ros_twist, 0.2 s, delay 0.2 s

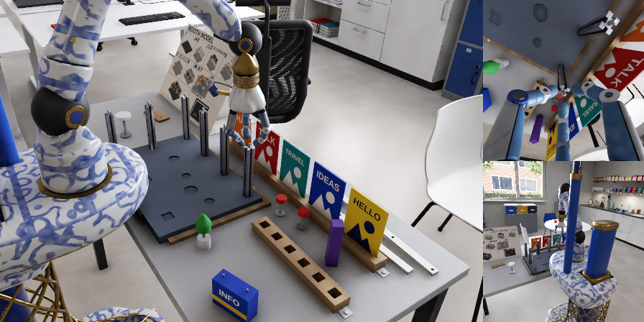R 461 -95 198, 6 0 -100, 100 1 6, 28, tips 0 -19 145, 21 11 145, -21 11 145. Base. Camera -68 -880 735, 46 71 -54, 84 -54 2

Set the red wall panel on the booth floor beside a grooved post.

twist: {linear: {x: 0.177, y: 0.118, z: -0.033}, angular: {x: -0.03, y: 0.10, z: 0.00}}
gripper: {position: 0.031}
thumb: {thumb_x: 0.000, thumb_y: 0.000, thumb_z: 0.000}
index: {index_x: 0.000, index_y: 0.000, index_z: 0.000}
middle: {middle_x: 0.000, middle_y: 0.000, middle_z: 0.000}
cmd_vel: {linear: {x: 0.000, y: 0.000}, angular: {z: 0.00}}
